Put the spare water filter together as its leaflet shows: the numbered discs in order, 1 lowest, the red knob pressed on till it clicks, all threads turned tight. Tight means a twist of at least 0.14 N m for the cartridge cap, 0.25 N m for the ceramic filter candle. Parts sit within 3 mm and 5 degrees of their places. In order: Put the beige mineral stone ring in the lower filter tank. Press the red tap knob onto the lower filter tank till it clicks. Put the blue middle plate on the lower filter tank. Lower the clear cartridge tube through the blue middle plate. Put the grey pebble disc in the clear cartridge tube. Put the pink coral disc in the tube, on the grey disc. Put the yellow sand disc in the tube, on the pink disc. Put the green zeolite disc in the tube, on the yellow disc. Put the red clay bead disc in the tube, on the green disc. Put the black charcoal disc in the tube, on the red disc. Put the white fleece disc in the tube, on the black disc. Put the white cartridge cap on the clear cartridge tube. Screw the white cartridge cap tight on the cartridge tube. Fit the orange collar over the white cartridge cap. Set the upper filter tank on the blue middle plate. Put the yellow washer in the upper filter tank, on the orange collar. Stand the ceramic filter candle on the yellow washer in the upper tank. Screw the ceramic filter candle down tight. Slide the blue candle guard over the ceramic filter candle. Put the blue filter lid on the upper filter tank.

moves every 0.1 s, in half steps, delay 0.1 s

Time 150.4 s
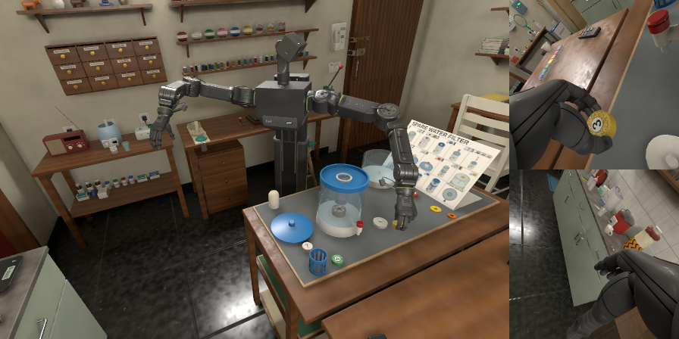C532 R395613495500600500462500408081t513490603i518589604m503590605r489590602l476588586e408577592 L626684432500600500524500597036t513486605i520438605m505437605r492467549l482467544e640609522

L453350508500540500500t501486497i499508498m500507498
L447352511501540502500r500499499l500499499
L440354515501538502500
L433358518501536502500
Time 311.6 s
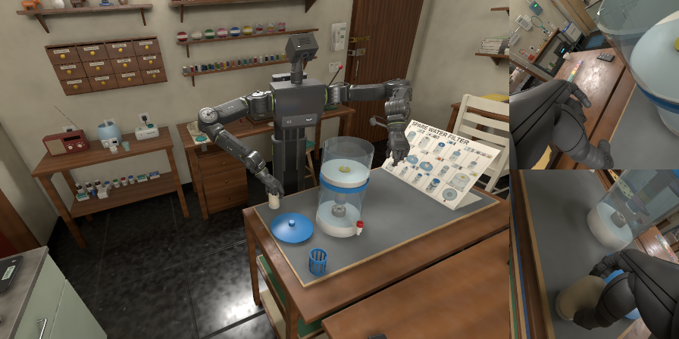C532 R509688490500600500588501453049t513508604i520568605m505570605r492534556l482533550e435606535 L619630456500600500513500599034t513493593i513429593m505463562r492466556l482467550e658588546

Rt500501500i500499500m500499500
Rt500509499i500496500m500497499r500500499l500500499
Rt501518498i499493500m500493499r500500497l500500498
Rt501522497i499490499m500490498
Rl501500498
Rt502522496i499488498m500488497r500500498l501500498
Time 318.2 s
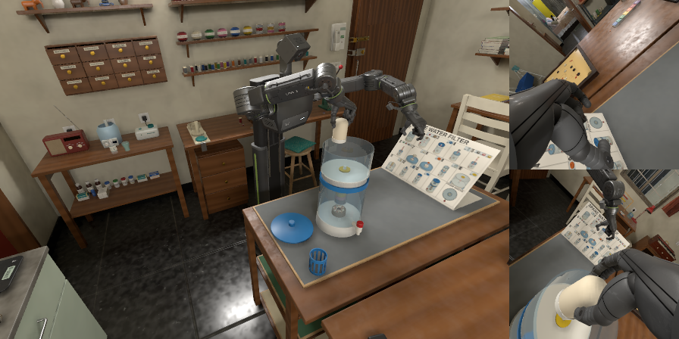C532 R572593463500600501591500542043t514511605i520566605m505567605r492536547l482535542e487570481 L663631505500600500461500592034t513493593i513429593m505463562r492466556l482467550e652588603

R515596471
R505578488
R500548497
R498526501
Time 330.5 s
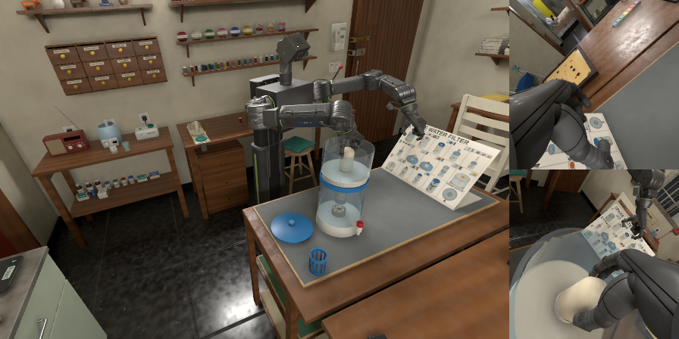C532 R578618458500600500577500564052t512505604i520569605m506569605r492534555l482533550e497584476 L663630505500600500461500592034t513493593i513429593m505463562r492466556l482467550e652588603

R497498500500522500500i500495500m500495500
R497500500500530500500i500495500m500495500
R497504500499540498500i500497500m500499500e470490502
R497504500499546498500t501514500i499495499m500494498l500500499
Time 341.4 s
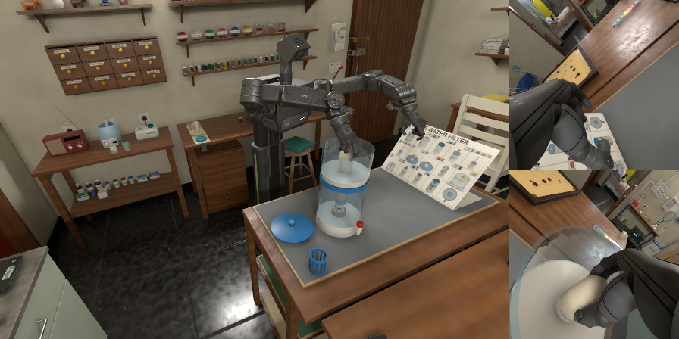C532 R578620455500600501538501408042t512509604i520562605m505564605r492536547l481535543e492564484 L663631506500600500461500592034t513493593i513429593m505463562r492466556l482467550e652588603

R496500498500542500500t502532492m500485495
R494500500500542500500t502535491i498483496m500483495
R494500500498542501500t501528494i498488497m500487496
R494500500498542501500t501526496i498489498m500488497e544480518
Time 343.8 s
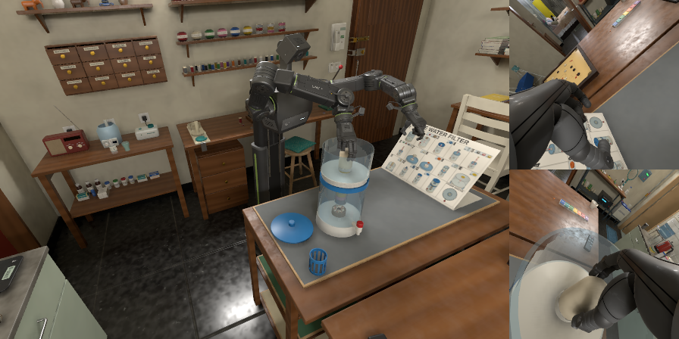C532 R577618455500600500506500400058t513502604i520572605m506573605r492535548l482534545e504553492 L663630506499600500461500592034t513493593i513429593m505463562r492466556l482467550e652588603

R498498504499366498500r500499506l500499503
R497496503499362498500t500502500l501499503
R495496504500360497500r500500504
R497498503500360497500r500500502
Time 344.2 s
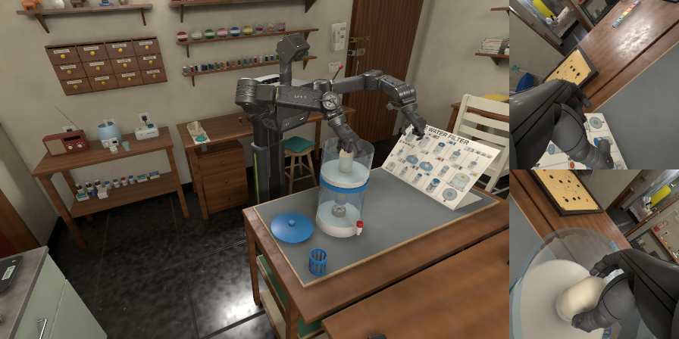C532 R577619456498600501571502430058t513504604i520574605m506574605r492534554l482533549e488564484 L663630505500600500461500592034t513493593i513429593m505463562r492466556l482467550e652588603

R497498503500360497500l500500501
R497498503500360497500
R497498503502358496500e549564474
R498498507503358497500
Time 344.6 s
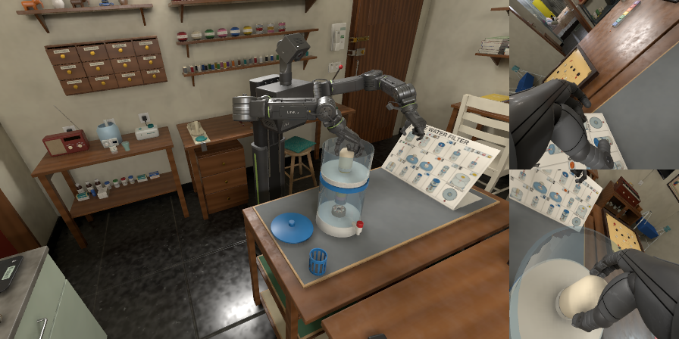C532 R577619456498600500600502499058t513504604i520574605m506574605r492534555l482533550e483577479 L663630505500600500461500592034t513493593i513429593m505463562r492466556l482467550e652588603

R498498507505364496500e596530489
R501498507503400495500
hold
hold
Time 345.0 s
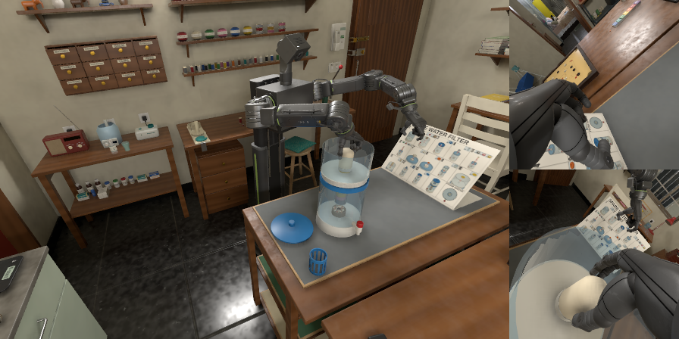C532 R577618457500600500579500561058t513504604i520574605m506574605r492534555l482533550e495583477 L663631505500600500461500592034t513493593i513429593m505463562r492466556l482467550e652588603

R495498504500492500500
R497498503
hold
hold
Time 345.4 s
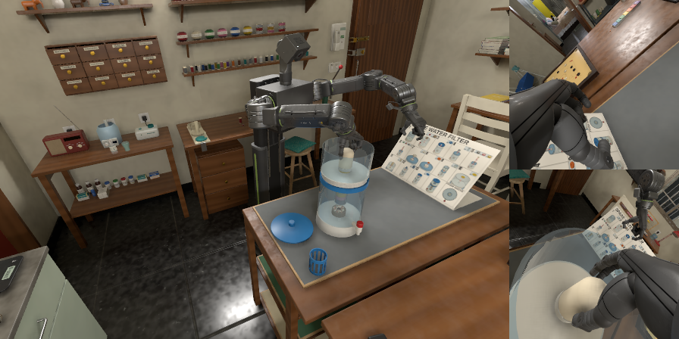C532 R577618457500600501575499566058t513504604i520574605m506574605r492534555l482533550e497583477 L663630506500600500461500592034t513493593i513429593m505463562r492466556l482467550e652588603

R501500504498502501500t500503500i500497500m499497500
R500502506498504501500t500506500i500495500m499495500
R500500506498508501500t500501500i500495500m500495500
R498500504500510500500i500495500m500495500
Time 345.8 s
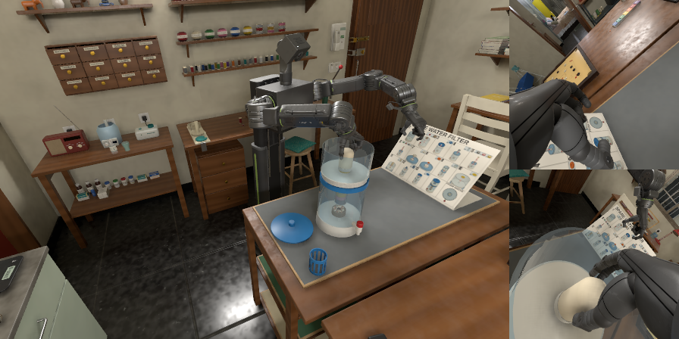C532 R577619457500600500576500565053t512505604i520571605m505571605r492534555l482533550e498583477 L663630505500600500461500592034t513493593i513429593m505463562r492466556l482467550e652588603

R500500503500516500500i500495500m500495500
R498500501499522498500i500495500m500495500
R498500501499532498500i500495500m500495500
R498502501499540498500i500495500m500495500
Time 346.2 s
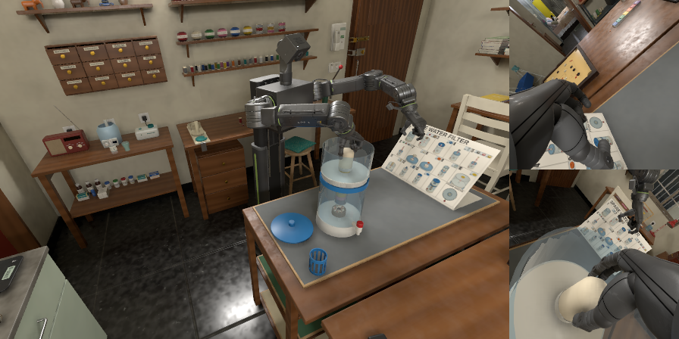C532 R577619457500600500582500557048t512504604i520565605m505565606r492534555l482533550e495583477 L663630506500600500461500592034t513493593i513429593m505463562r492466556l482467550e652588603

R498504501500546500500i500495500m500499500e467488505
R500504500500548500500t500502500i499500500m500499499
R499504498500548500500t501515500i499495499m500493498r500500499l500500499
R499502498499546498500t502527497i498489498m500487496r500500497l500500498
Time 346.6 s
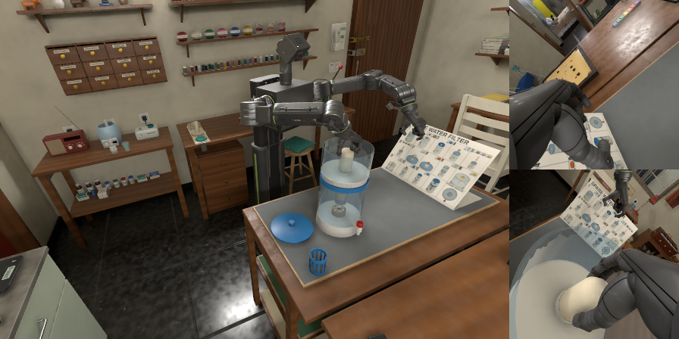C532 R578619457499600500593501536046t512505604i520562605m505564605r492534555l482533550e490581477 L663630506500600500461500592034t513493593i513429593m505463562r492466556l482467550e652588603

R499502498500544497500t503535493i498484496m499483495l501500498
R499500498500542497500m499483494l501500498e481480508
R500500500502542499500t503534492i498483495m499482494r500500498l501501498
R500500500500542500500r500500498
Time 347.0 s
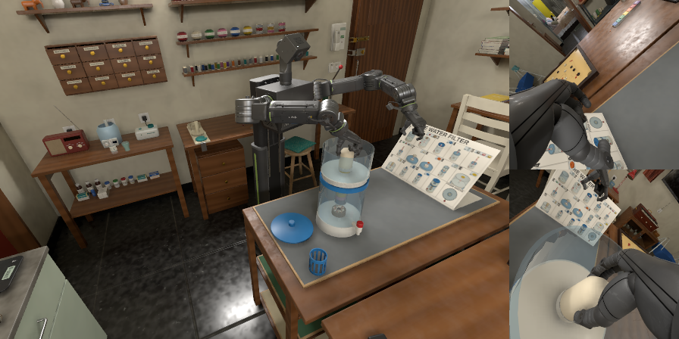C532 R578620457500600500599500512042t512508605i520561605m505563605r492534553l483533547e486579478 L663630506500600500461500592034t513493593i513429593m505463562r492466556l482467550e652588603

R500500500500542500500t502531494i498484496m500483495r500500498l500500498
R499500498499542498500t502528495i498486497m500485496r500500498l500500498
R499500498499542498500t501524496i498488497m500487496r500500498
R499500498499542498500t501525496r500500498l500500498
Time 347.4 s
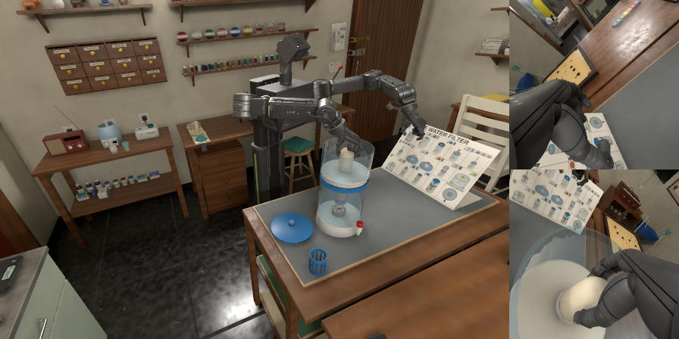C532 R578620456499600500599501488042t512507605i520561605m505563605r492534550l482533545e484575480 L663630506500600500461500592034t513493593i513429593m505463562r492466556l482467550e652588603

R499500498500542500500t502528495i498486497m500485495r500501498l500501498e503468513
R499500498500542500500t501527496i499487497m500486496
R497500500500542500500t502530494i499486496m500484495e508476509
R497500500499542498500t501526496i498487497m500486496r499501499l500501499
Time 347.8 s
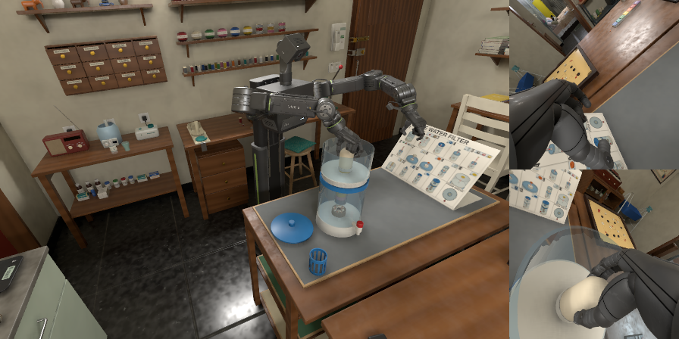C532 R578620456499600500594501466042t512507605i521561605m505563605r492535548l482534543e483570482 L663630506500600500461500592034t513493593i513429593m505463562r492466556l482467550e652588603

R496500498499544498500t502527495e508490503
R496500498499544498500t502525496i498489497
R496500498500544500500t503528495i498487497m499485495r500501500e511500498
R496500498500542500500t503531493i498485496m499483494
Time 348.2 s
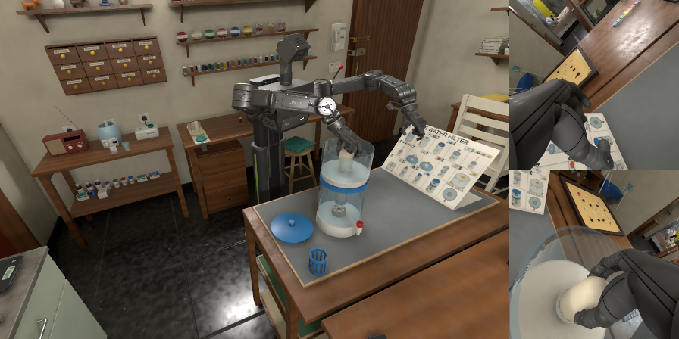C532 R578620456499600500583500445043t512507605i521561605m506563606r491535547l482535542e484567483 L663631506499600500461500592034t513493593i513429593m505463562r492466556l482467550e652588603

R496500498502542499500t504534492i498483496m499482494
R496500498499542498500
R496500498499544498500t503534492i497483495
R497500500499544498500
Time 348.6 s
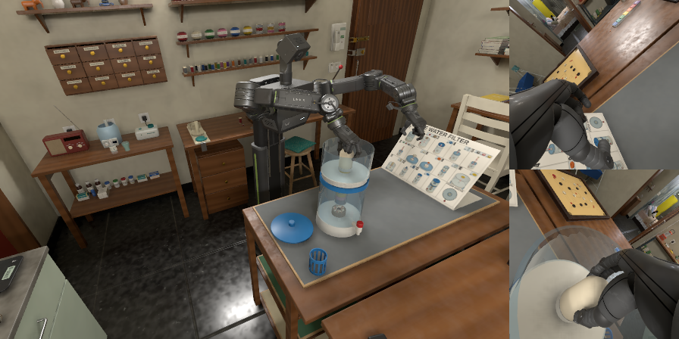C532 R578620455500600500568501427042t513508605i521561606m506563606r492536547l482535542e486566483 L663630506500600500461500592034t513493593i513429593m505463562r492466556l482467550e652588603

R497500500500544500500
R496500498500542500500t502531494i498485496m499483495
R496500498500542500500t502532493i498484496m499483494
R494500500499542498500t502534491i498483495m499482493
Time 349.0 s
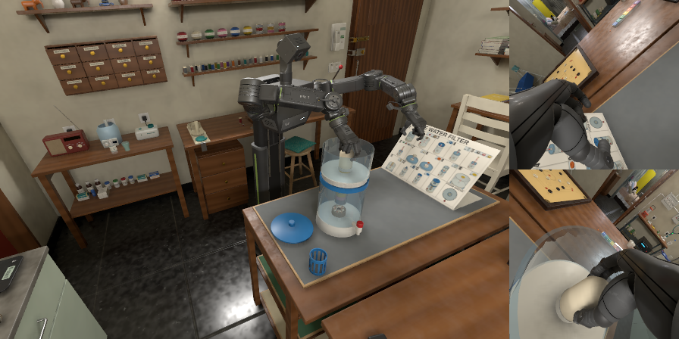C532 R578620455500600501549501413042t513507605i521561605m505563606r492536547l482535542e490564484 L663631506500600500461500592034t513493593i513429593m505463562r492466556l482467550e652588603

R494500500499542498500
R494500500500542500500t502534492m500482494
R494500500500542500500
R494500500500544500500t501526496i498488497m500486496r500500499
